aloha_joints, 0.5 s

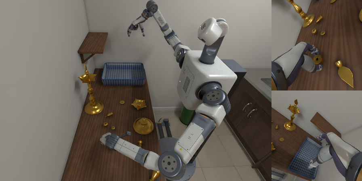R joints 15 89 35 106 92 -102 16, 393 -486 1321, 0 0 -100, 100 0 0, 96, tips 15 -12 123, 24 105 124, 6 106 125, -10 40 66, -21 39 60. L joints 54 39 -77 77 86 -41 -34, 586 156 817, 0 0 -100, -50 87 0, 39, tips 15 -18 124, 24 -72 126, 7 -72 125, -10 -41 61, -21 -40 55. Torso joints 768. Base. Camera 482 669 1721, -7 -76 -64, -100 6 4
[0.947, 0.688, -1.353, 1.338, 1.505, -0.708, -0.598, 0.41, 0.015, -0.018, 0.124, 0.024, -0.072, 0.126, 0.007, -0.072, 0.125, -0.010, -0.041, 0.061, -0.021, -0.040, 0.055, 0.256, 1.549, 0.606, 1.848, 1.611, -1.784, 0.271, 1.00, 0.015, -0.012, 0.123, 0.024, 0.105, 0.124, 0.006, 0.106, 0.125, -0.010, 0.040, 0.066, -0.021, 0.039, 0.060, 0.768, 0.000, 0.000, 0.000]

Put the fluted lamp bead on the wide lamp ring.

[0.980, 0.724, -1.345, 1.424, 1.497, -0.759, -0.563, 0.25, 0.015, -0.029, 0.123, 0.023, -0.066, 0.124, 0.006, -0.067, 0.124, -0.010, -0.042, 0.056, -0.021, -0.041, 0.052, 0.258, 1.546, 0.608, 1.849, 1.610, -1.788, 0.270, 1.00, 0.015, -0.012, 0.123, 0.024, 0.106, 0.124, 0.006, 0.106, 0.125, -0.010, 0.040, 0.066, -0.021, 0.039, 0.060, 0.768, 0.000, 0.000, 0.000]
